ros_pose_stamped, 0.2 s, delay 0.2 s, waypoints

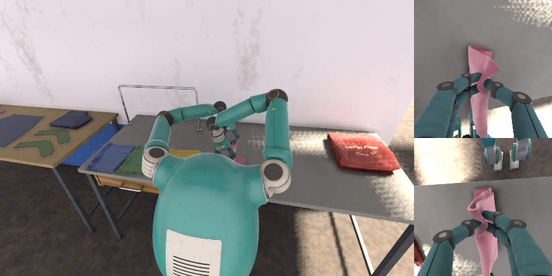R 334 -19 948, 0 -30 -95, 0 95 -30, 0, tips 0 -11 144, 12 6 146, -12 6 146. L 508 -16 947, 1 -30 -95, 1 -95 30, 1, tips 0 9 144, 12 -9 146, -12 -9 146. Base. Camera -526 -172 1683, 80 24 -55, 25 -97 -6
right_pose: {position: {x: 0.3342, y: -0.0194, z: 0.9477}, orientation: {x: 0.000, y: 0.989, z: -0.151, w: 0.002}}
right_gripper: {position: 0.0005}
right_thumb: {thumb_x: 0.0000, thumb_y: -0.0114, thumb_z: 0.1438}
right_index: {index_x: 0.0115, index_y: 0.0061, index_z: 0.1458}
right_middle: {middle_x: -0.0115, middle_y: 0.0062, middle_z: 0.1461}
left_pose: {position: {x: 0.5082, y: -0.0156, z: 0.9474}, orientation: {x: 0.989, y: 0.006, z: 0.002, w: 0.150}}
left_gripper: {position: 0.0012}
left_thumb: {thumb_x: 0.0000, thumb_y: 0.0092, thumb_z: 0.1437}
left_index: {index_x: 0.0115, index_y: -0.0090, index_z: 0.1456}
left_middle: {middle_x: -0.0115, middle_y: -0.0092, middle_z: 0.1458}
base: {forward: 0.0000, left: 0.0000, turn_left: 0.000}

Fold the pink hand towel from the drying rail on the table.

right_pose: {position: {x: 0.3335, y: 0.0252, z: 0.9086}, orientation: {x: 0.000, y: 0.983, z: -0.181, w: 0.004}}
right_gripper: {position: 0.0000}
right_thumb: {thumb_x: 0.0000, thumb_y: -0.0026, thumb_z: 0.1403}
right_index: {index_x: 0.0115, index_y: -0.0021, index_z: 0.1421}
right_middle: {middle_x: -0.0115, middle_y: -0.0026, middle_z: 0.1423}
left_pose: {position: {x: 0.5083, y: 0.0306, z: 0.9084}, orientation: {x: 0.984, y: 0.006, z: 0.000, w: 0.181}}
left_gripper: {position: 0.0001}
left_thumb: {thumb_x: 0.0000, thumb_y: 0.0003, thumb_z: 0.1395}
left_index: {index_x: 0.0115, index_y: -0.0020, index_z: 0.1426}
left_middle: {middle_x: -0.0115, middle_y: -0.0017, middle_z: 0.1427}
base: {forward: 0.0000, left: -0.0002, turn_left: 0.000}
